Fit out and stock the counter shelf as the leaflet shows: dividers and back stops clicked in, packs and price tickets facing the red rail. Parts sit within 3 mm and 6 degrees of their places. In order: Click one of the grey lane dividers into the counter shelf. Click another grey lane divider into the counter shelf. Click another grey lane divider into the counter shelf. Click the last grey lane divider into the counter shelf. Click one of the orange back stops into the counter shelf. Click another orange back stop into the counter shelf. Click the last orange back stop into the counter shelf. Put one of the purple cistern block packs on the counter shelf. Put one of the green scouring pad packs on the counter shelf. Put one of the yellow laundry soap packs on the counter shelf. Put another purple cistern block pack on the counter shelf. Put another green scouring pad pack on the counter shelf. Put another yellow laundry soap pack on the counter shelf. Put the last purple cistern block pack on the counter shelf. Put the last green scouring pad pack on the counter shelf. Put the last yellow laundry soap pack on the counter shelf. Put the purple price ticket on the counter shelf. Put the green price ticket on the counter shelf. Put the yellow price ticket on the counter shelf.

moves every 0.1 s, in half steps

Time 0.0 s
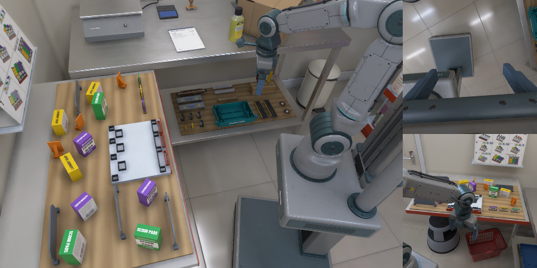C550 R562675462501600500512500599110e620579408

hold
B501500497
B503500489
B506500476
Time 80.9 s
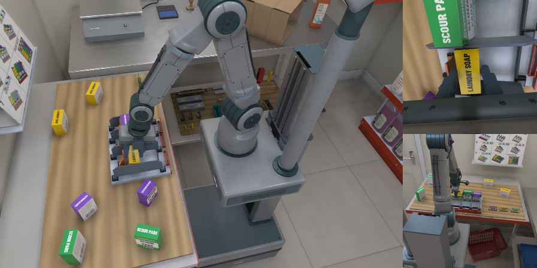C550 R453711405478597495595523523039e517583416

R503478497501494498500
R507460488501486496500
R520454458503468492500
R533460429505448487537
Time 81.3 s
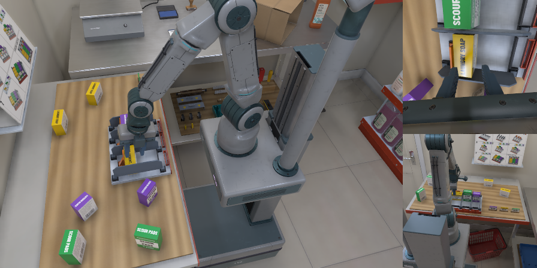C550 R456703399482598493590519539039e523581418

R540472408508434484500
R543484407511430483500
R543496407513432483500
R540504415513438488500
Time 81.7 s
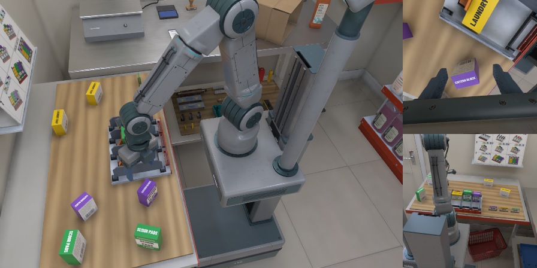C550 R464701380497600497563505578076e523582415

R531514433510452491500
R520518456507470494500
R510514480501486496500
hold
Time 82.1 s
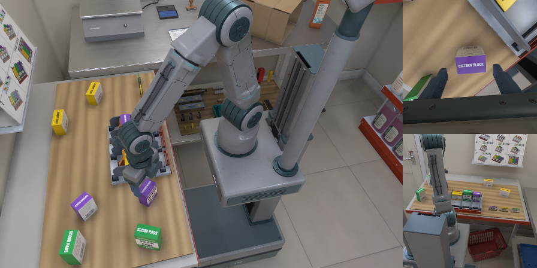C550 R468703372501600500546499589076e519584409

R502500501
hold
R498502499
R499514502
R499530504501500503500
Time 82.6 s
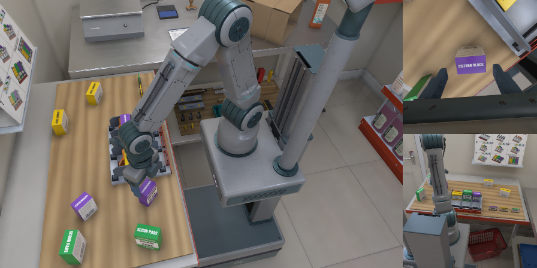C550 R468704372501600500546500589076e519584408

R499536504
R499532502
R499520502
R500508500500500500472
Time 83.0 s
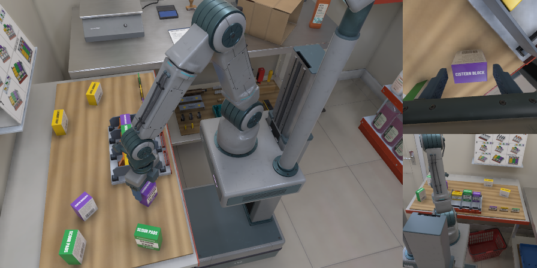C550 R468711373500600501546500589076e515586406

hold
hold
hold
R500496500
R499480502500498500500
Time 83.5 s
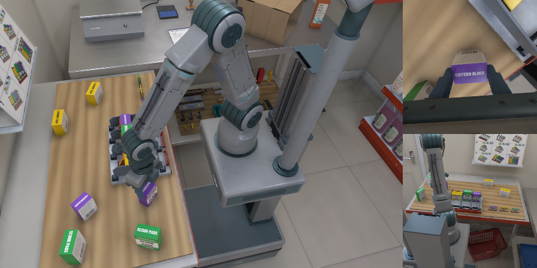C550 R468711373500600501546499589055e515586406

R498458506500496500490
R495428519500490500500
R493408536500482500500
R486402561500476500500
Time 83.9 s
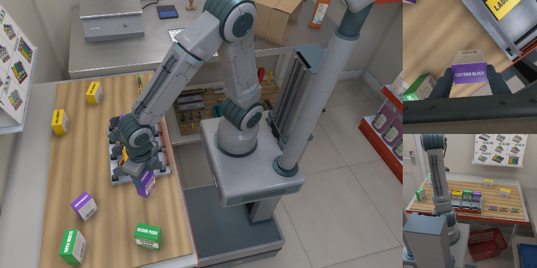C550 R467698376500600500540500592055e523582413

R483410581501474498500
R477422598501472498500
R475434608500470500500
R475448614500470500500
